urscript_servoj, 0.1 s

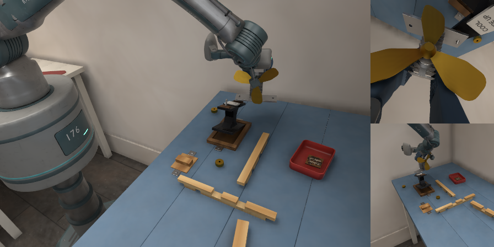R joints -7 60 72 63 58 -122, 713 270 990, 4 77 -64, -100 4 -1, 39. Torso joints 278. Base. Camera 733 -509 1340, -28 77 -58, 96 25 -12
servoj([-0.1173, 1.0458, 1.2630, 1.1045, 1.0179, -2.1328])
rq_move(144)
set_torso([0.278])
set_base([0.000, 0.000, 0.0000])

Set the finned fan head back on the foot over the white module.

servoj([-0.0812, 1.0497, 1.3138, 1.2126, 1.0540, -2.2636])
rq_move(167)
